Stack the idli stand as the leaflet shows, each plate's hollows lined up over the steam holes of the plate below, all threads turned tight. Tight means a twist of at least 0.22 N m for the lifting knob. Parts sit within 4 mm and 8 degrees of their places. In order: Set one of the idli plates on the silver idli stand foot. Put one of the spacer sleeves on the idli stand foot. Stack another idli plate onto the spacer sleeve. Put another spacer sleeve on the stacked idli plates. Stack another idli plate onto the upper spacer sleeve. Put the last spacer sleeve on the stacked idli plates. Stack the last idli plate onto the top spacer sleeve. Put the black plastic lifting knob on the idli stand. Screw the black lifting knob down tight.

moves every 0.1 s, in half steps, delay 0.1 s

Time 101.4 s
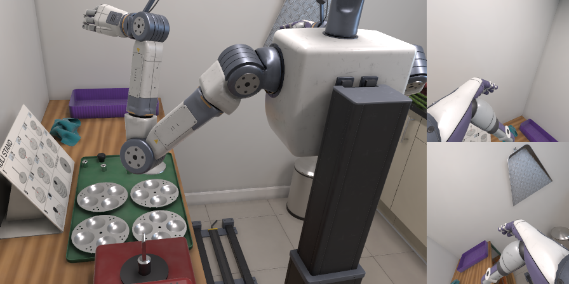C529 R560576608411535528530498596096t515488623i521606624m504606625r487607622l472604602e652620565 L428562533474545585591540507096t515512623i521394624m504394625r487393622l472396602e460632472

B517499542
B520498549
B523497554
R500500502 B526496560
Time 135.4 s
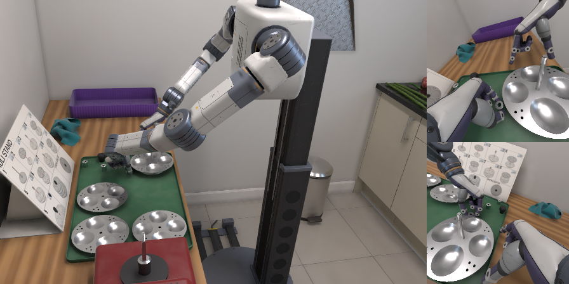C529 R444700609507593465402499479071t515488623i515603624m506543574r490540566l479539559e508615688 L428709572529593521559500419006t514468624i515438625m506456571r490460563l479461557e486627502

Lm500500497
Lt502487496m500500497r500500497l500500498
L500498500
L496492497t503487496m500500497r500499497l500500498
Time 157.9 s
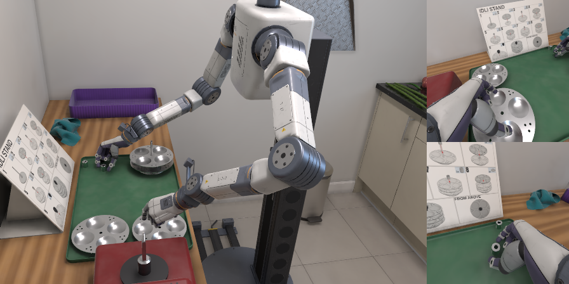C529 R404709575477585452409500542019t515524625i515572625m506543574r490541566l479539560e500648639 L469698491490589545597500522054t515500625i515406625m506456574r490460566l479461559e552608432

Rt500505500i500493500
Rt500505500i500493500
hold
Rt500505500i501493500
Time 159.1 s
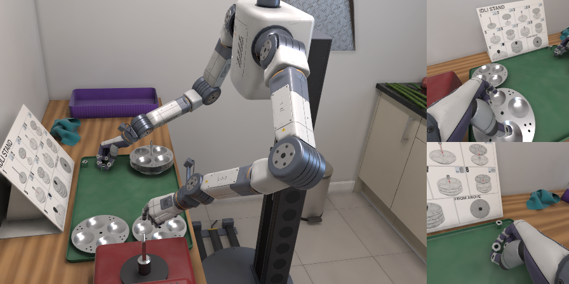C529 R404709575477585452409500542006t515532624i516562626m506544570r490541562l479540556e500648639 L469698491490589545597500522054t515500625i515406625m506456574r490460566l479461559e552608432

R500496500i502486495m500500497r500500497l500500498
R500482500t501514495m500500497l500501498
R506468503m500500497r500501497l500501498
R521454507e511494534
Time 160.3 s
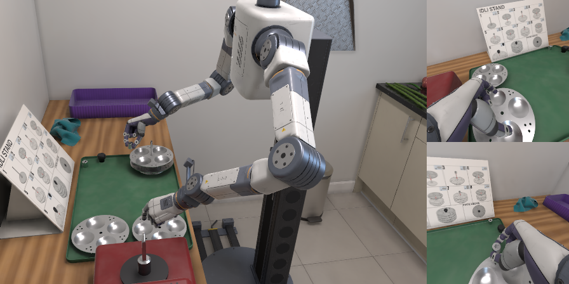C529 R434683583478585452408499540006t515532624i515562625m507545563r490543556l478541551e520643662 L469698491490589545597500522054t515500624i515406625m506456574r490460566l479461559e552608432

R576456519498496500500e539472548
R564464518e535474540
R547476511
R527498506
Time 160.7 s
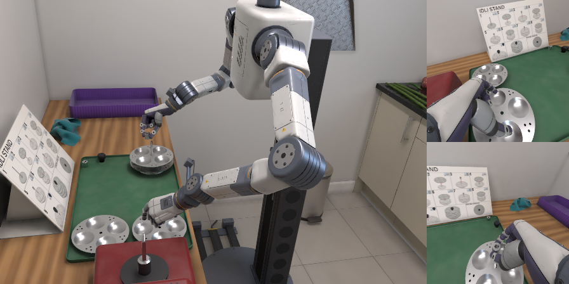C529 R447676586479585451408499538006t515532624i515562625m507545563r490543556l478541551e526639669 L469698491490589545597500522054t515500625i515406625m506456574r490460566l479461559e552608432

R512512502
R504512501
hold
hold
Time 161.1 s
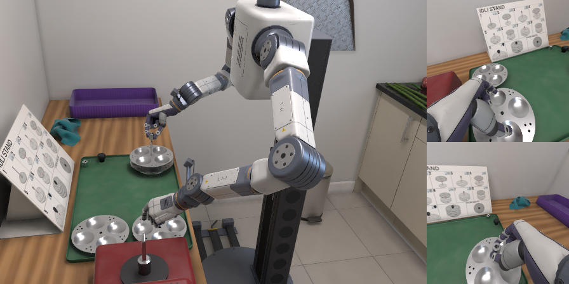C529 R449677587479585451407499538006t515532624i515562625m507545563r490543556l478541551e529638670 L469698491490589545597500522054t515500624i515406625m506456574r490460566l479461559e552608432

hold
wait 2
R501504496501498504500
R501508494503498507500
R503512496
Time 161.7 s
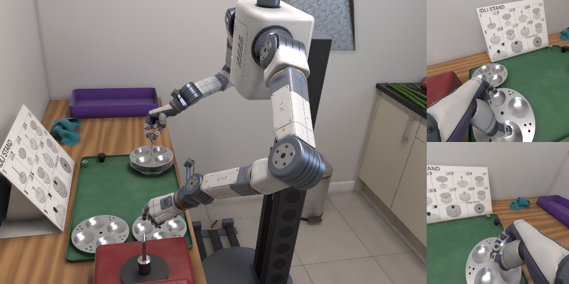C529 R449678586478585452407497537006t515532624i515562625m507545563r490543556l478541551e530638670 L469698491490589545597500522054t515500624i515406625m506456574r490460566l479461559e552608432

R500512498
R500512500
R500510500
hold
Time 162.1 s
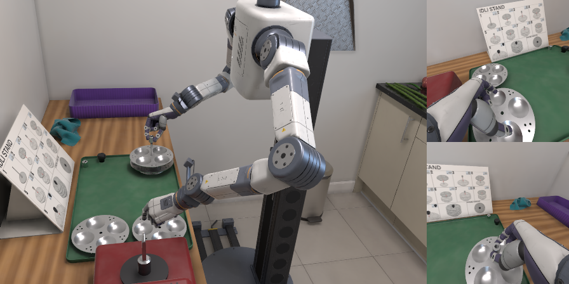C529 R449680586477585452407496537006t515532624i515562625m507545563r490543556l478541551e531639669 L469698491490589545597500522054t515500624i515406625m506456574r490460566l479461559e552608432

hold
Rt502514496i502486495
hold
R500504502
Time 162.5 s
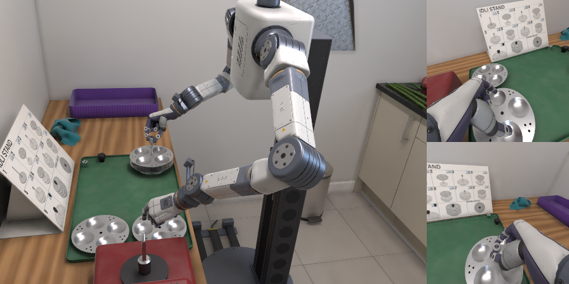C529 R450681586477585452407496537006t515532624i515562625m507545563r490543556l478541551e531639669 L469698491490589545597500522054t515500625i515406625m506456574r490460566l479461559e552608432

R500516502
R500528500
R500542500
R500548500e505506491
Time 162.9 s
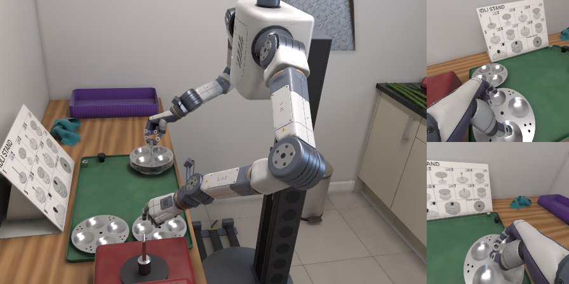C529 R449685586477585452407496537006t516532624i515562625m507545563r490543556l478541551e532639668 L469698491490589545597500522054t515500624i515406625m506456574r490460566l479461559e552608432

R500548500e503506490
R500540500e503506490
R500530500
R500518500
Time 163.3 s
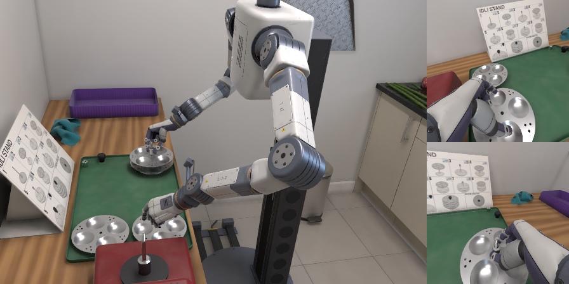C529 R449694586478585452407496537006t516532624i515562625m507545563r490543556l478541551e533641666 L469698491490589545597500522054t515500625i515406625m506456574r490460566l479461559e552608432

hold
hold
hold
Rt500509498i501491498
Rt500502500i500498500
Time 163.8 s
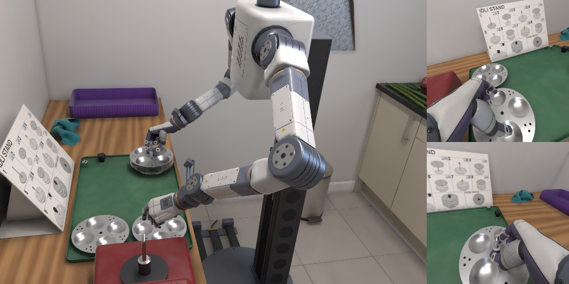C529 R449696586477585452407496537006t516532624i515562625m507545563r490543556l478541551e533641665 L469698491490589545597500522054t515500624i515406625m506456574r490460566l479461559e552608432

Rt500499500i500502500
Rt500496500i500503500
Rt500493499i500506499m500500501r500500501l500500501
Rt500490500i500509500m500499505r500500503l500500503
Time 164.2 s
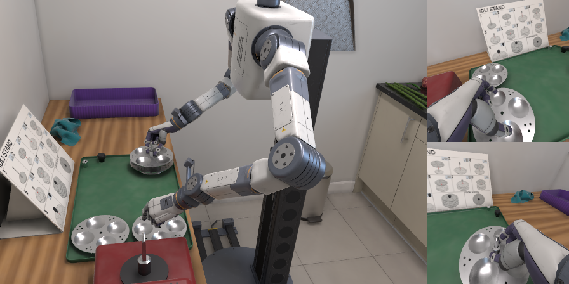C529 R449696586477585452407496537010t516530624i515564625m507545563r490543556l478541551e533641665 L469698491490589545597500522054t515500625i515406625m506456574r490460566l479461559e552608432

Rt499493500i500507500m500499506r500499503l500499503
Rm500500506r500498507l501498506
Rm500500506l500499503
Rm500500505r500500504l500500503
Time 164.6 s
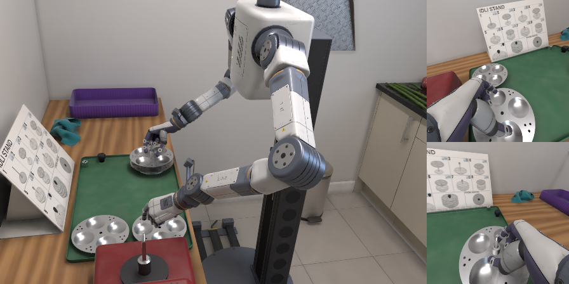C529 R449696586477585452407496537022t515522624i515572625m507544568r490541560l478540555e533641665 L469698491490589545597500522054t515500624i515406625m506456574r490460566l479461559e552608432

Rr500500502l500500502
Rm500500502r500500502
hold
Rl501500501
hold
R502500502t500492500i500509500 L500504500
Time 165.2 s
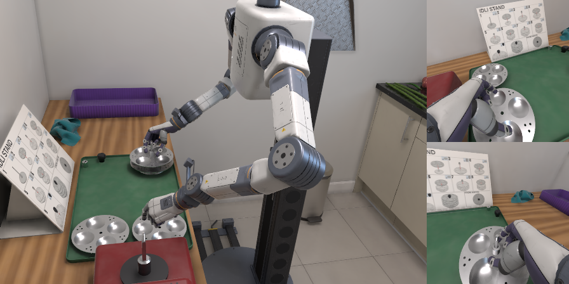C529 R449696586477585452407496537022t515521624i515572625m507544574r490541565l478540559e533641665 L469698491490589545597500522054t515500624i515406625m506456574r490460566l479461559e552608432

R505496509t500480500i500520500l500499501 L500518500
R508488515t500471500i500529499 L500532500
R513480522t500476499 L500542500
R516472517502496500500 L499544504
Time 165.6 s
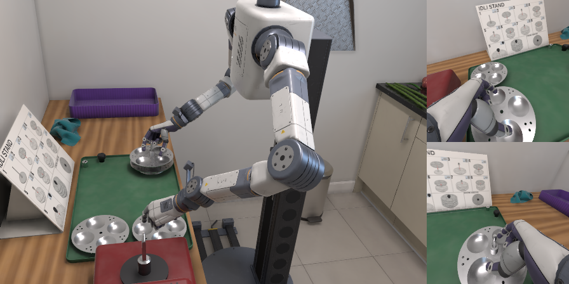C529 R450694588477585452407496537049t515504625i515591626m507544574r490541566l479539560e534640667 L469701491490589545598500522054t515500624i515406625m506456574r490460566l479461559e552611434

R513460494504488499500t500496499 L496536512
R509452469506482499500 L493524521500500502500e492524515
R506450448506478499500 L491512533
R503456438508476499500e449512486 L489504545500500500500
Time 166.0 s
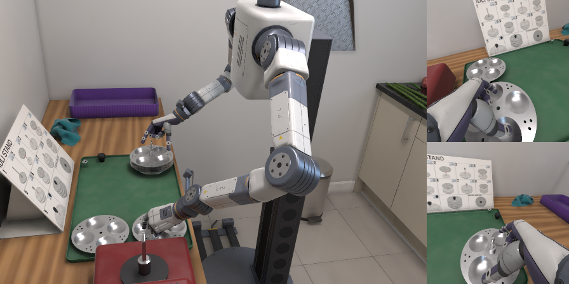C529 R453687587481586452405496530068t515490624i515603624m507544574r490541566l479539560e532637671 L469708493490588545598500522054t515500624i515406625m506456574r490460566l479461559e551617437

R504468430508476499500e445518474 L488500551
R505482426508474499500 L488500551
R505500424508474499500 L488500551
R505516424509476497500 L489496547
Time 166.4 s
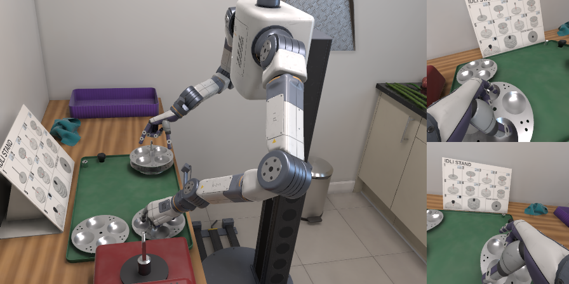C529 R454680573490589455401495513068t515490624i515603624m507544574r490541566l479539560e522640666 L466709503490588545598500522054t515500624i515405625m506456574r490460566l479461559e547621440

R505524424509478497500 L493480531
R505526426506478499500 L496466514
R507526426506476499500e463516450 L500464498
R507528426506476499500e461514448 L503470490t500509499i500492499
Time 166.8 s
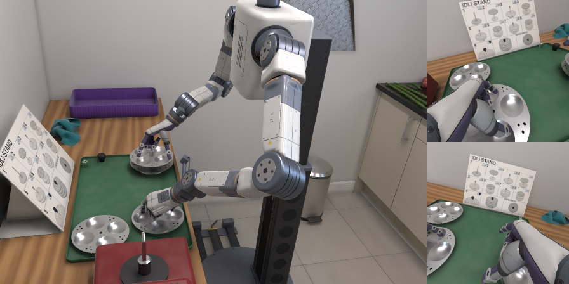C529 R455684557498591459400496496068t515490624i515603624m507544574r490541566l479539560e515646655 L465705510490589545598500522054t515500624i515406625m506456574r490460566l479461559e545623442

R505528426508478499500e464514444 L507480483498498500500
R505528426508478499500e466512440 L510488473494494499500i500493499
R505526428506478499500e466508442 L516490458490492497500
R505526428506478499500e468506443 L523486443488490496500
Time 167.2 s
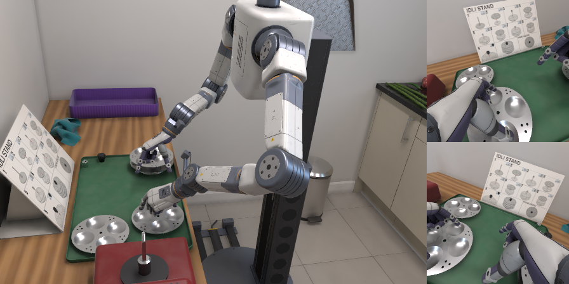C529 R457690542505594465402498479068t515490624i515603624m507544574r490541566l479539560e507649643 L466701506489589543597500524067t515509624i515398624m506456574r490460566l479461559e547619439

R504528434506480501500e470504443 L529482429486486496500
R504530444506484501500e477502452 L529486428485484494500
R503534464504490501500 L525502439487488494500
R503534482500494500500 L516516458490492497500
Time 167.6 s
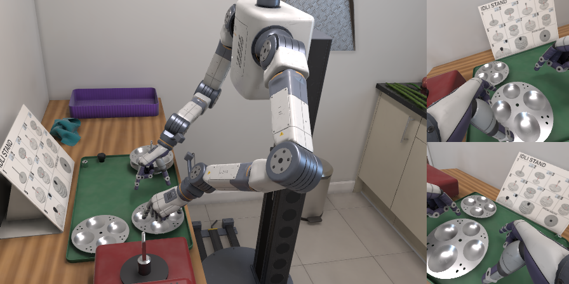C529 R458697527510595471407499464068t515490624i515603624m507544574r490541566l479539560e500650630 L472698490489594532594500534068t515510623i515397624m506456574r490460566l479461559e552610433

R501528496500498500500 L509524479494496499500
R500518500 L503522492
R500508500 L502514500
R500504500
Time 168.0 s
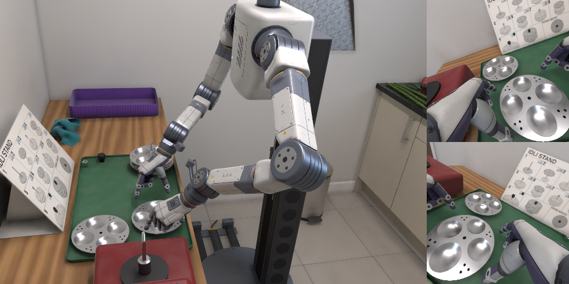C529 R458702526511595471407499463068t515490624i515603624m507544574r490541566l479539560e501650629 L474702486489595529593500536068t515509623i515397624m506456574r490460566l479461559e553611434

hold
hold
hold
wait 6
R501510494 L498514500
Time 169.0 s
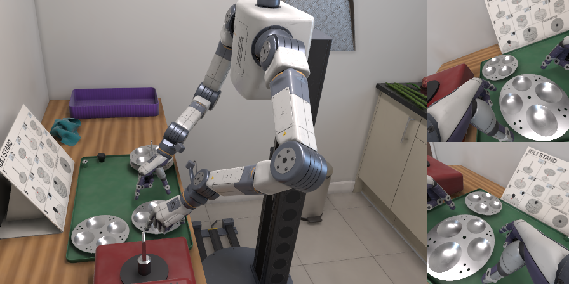C529 R458703526511595471407499463068t515490624i515603624m507544574r490541566l479539560e501650629 L474702486489595529593500536068t515509623i515397624m506456574r490460566l479461559e553611434

R504522488 L498526500
R504532488 L500534500e492518511
R503534492 L500532500
R503526494 L497522506
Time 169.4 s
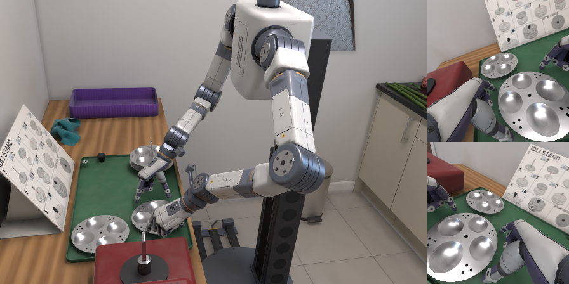C529 R458707524511595471407499463068t515490624i515603624m507544574r490541566l479539560e502651626 L474708486489595529593500536068t515509623i515397624m506456574r490460566l479461559e552615436

R505512491 L496512512
R506502485 L494504515
R506500485 L494500513
hold
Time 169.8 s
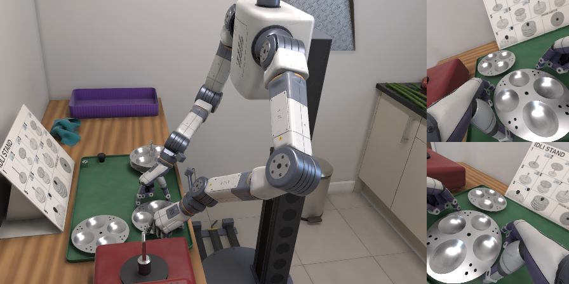C529 R459710523511595471407499463068t515490624i515603624m507544574r490541566l479539560e503651624 L473710488489595529593500536068t515510623i515397624m506456574r490460566l479461559e552617437

R503500494 L497500506
Lt502498501
Rt501502501i502485502 Lt502490503i501509503
Rt501507502i501490503l500500499 Lt502486503i501513503m500500497r500500498l500500498
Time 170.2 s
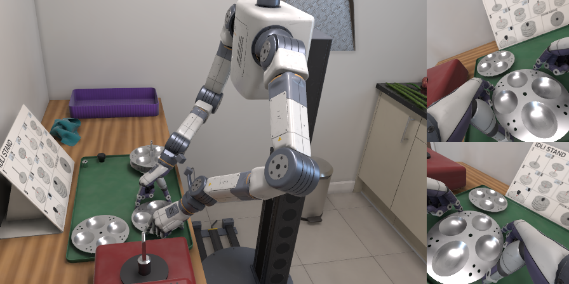C529 R459710522510595472407499464069t514490624i514604624m507544574r490541566l479539560e503651623 L472710489489595528593500537070t513512623i514396624m506456574r490460566l479461559e551617438

Rt501512502i502487503m500500497r500500497l501500497 Lt502485503i501514503r500500497
Rt501513503 Lm500500497l501500497
Rm500500497r500500497 Lm500500497r500500497
Rm500500497r500500497l501501497 Lm500500497r500500497l501499498
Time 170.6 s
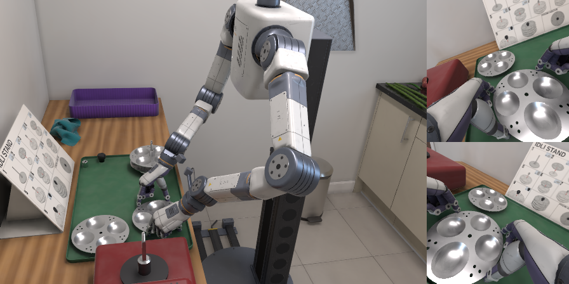C529 R459710522511595472407500464062t512494624i513598625m507544571r490540563l479539557e503651623 L472710488488595528593501537058t510504624i513404626m506456571r490460563l479461557e551617438

Ri502492502m500500497 Lm500500497l500500498
Lm500500497r500500497l500500498
Rm500500497r500500497l500500498
Lm500500497r500499497l500499498
Rm500500497l500500498
